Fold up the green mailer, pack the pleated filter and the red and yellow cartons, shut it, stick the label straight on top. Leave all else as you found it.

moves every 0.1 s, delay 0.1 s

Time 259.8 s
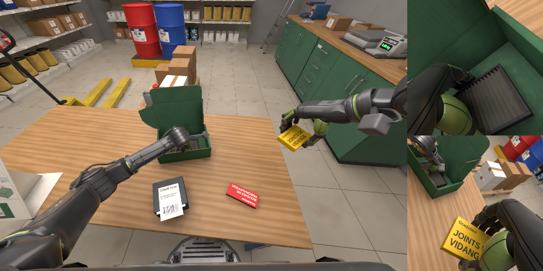C548 R571575317497600504442495581051t515513624i521578625m504579625r487579621l473574609e637549244 L481647364500600501516501401096t515512623i521395624m504391625r487394621l472395602e425600289 E499548

R488503503500501500500 L499451500m500503500
R470512512500504500500 L499448499
R457519519500506499500 L495451495499502500500e492480511
R453520521500507499500 L488456489499505500500
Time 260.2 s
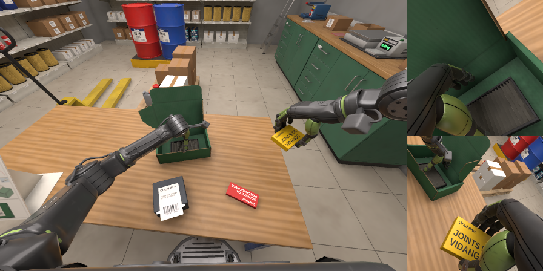C548 R565577320497600504444495583051t515512624i521578625m504579625r487579621l473574609e636550252 L481630364500600501516501401096t515512623i521395624m504394625r487394621l472395602e424594293 E499548

R452519521500507500500 L480462480500508500500
R452519520500507500500 L472471470501512500500
R453519519500507499500 L468478464501515499500
R454520519500507499500e461510548 L467480463501516499500
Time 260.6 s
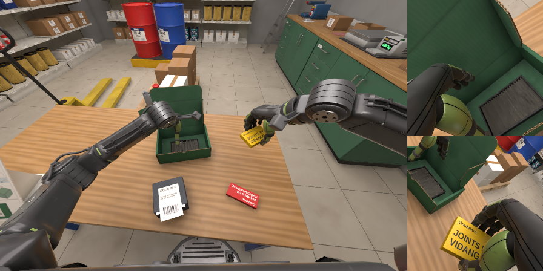C548 R545586329498600503453496588051t515513624i521578625m504579625r487579621l473574609e626555275 L474614355500600501504501400096t515512623i521395624m504394625r487394621l472395602e412588290 E499548

R454520520500506500500e458510543 L467481463500516500500
R454520521500506500500e456510539 L467481464500515500500
R455521521500507500500 L468482464500515499500
R454520521500507500500 L468481464500516499500
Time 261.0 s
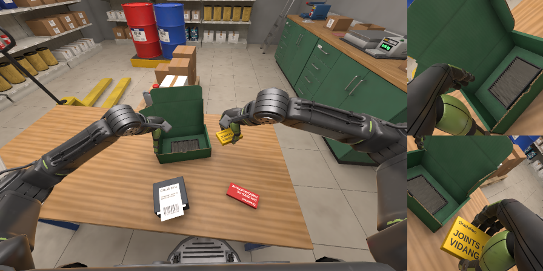C548 R526596338499600502462498592051t515513624i521578625m504579625r487579621l473574609e609559294 L460606340501600503481503402096t515512623i521395624m504394625r487394621l472395602e393583277 E499548

R455519521500507500500t499518497r500498500 L468481464500516500500
R455519521501506500500 L468481464501515500500
R455520521501506500500 L468481464501515499500
R456520521500507500500e447507514 L468481464500516499500
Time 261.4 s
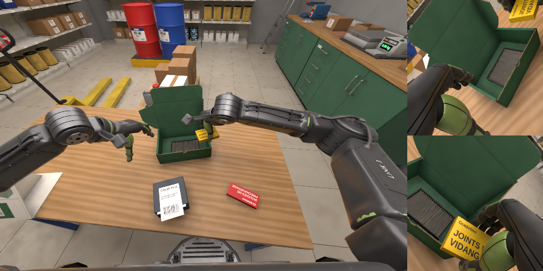C548 R506605348499600501471499596051t514513624i521578625m504579625r487579621l473574609e588565306 L446598325501600504459504409096t515512623i521395624m504394625r487394621l472395602e377570256 E499548

R457522521500507500500 L476484472500512499500
R459524521500506500500 L490491487
R467532519500505500500 L499497497500501500500
R478541517501504500500
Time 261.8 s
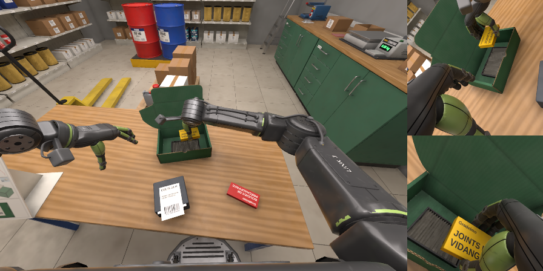C548 R486615357500600500481500598051t514513624i521578625m504579625r487579621l473574609e566569311 L437592314503600505445505417096t515512623i521395624m504394625r487394621l472395602e371551237 E499548

R489547512e478520493 L501499500
R497547507e486519493
R501540504t501518498
R503528501
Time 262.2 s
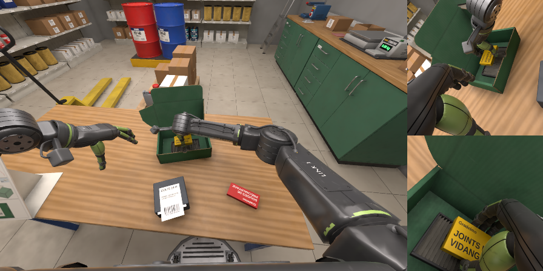C548 R479632362500600500484500599051t514513624i521578625m504579625r487579621l473574609e554577308 L437592314503600505445505417096t515512623i521395624m504394625r487394621l472395602e371551236 E499548

R502515500
hold
R502500500
hold
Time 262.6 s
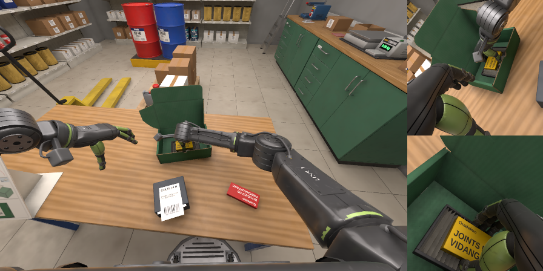C548 R479643363500600500484500599051t514512624i521578625m504579625r487579621l473574609e553581306 L437592314503600505445505417096t515512623i521395624m504394625r487394621l472395602e371551236 E499548

hold
hold
hold
L503499499
R502499499
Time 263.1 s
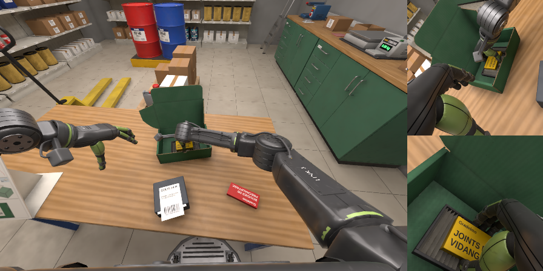C548 R480643363500600500484500599051t514512624i521578625m504579625r487579621l473574609e553581306 L437592314503600504445505417096t515512623i521395624m504394625r487394621l472395602e371551236 E499548

L502498499
hold
hold
Rt501514499i500492499m500496500r500499500
Rt500505500i500497500m500499500
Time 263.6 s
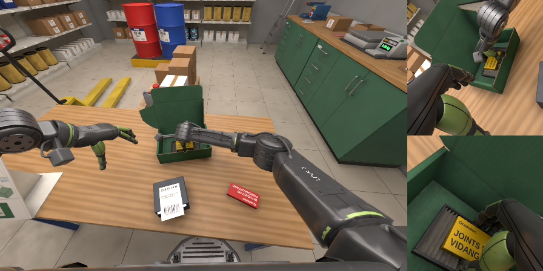C548 R480643363500600500484500599051t514513624i521578625m504579625r487579621l473574609e553581306 L437592314503600504445505417096t515512623i521395624m504394625r487394621l472395602e371552237 E499548

Rt500499500i500501500m500501500r500501500l500501500
Rt500497500i500503500m500503500r500503500l500504500
Rt500495500i500505500m500505500r500506500l500506500
Rt500492500i500511500m500509500r500509500l500516499
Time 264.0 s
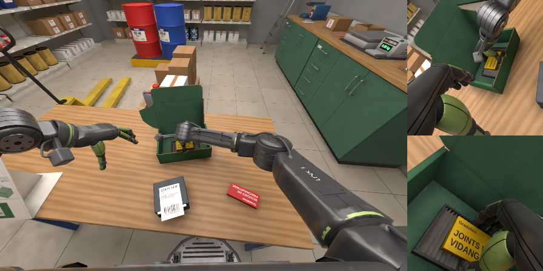C548 R480643363500600500484500599056t514510624i521580625m504581625r487581622l473577609e553581306 L437592314503600504445505417096t515512623i521395624m504394625r487394621l472395602e371552237 E499548

Rt500495500i500508500
Rm500504500
Rt501500500
hold
Rl500499501
Rt500501500
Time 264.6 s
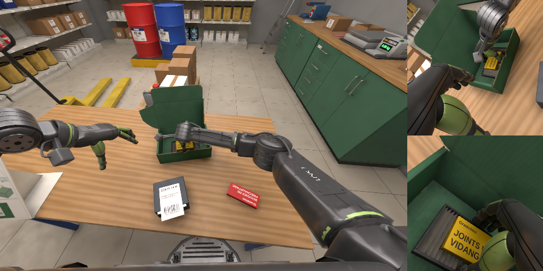C548 R480643363500600500484500599070t515504624i521589626m504589625r487589622l473592608e553581306 L437592314503600504445505417096t515512623i521395624m504394625r487394621l472395602e371552237 E499548

R501495499l500499500
R501476499
R502456500
R504448499500499500500e509474509
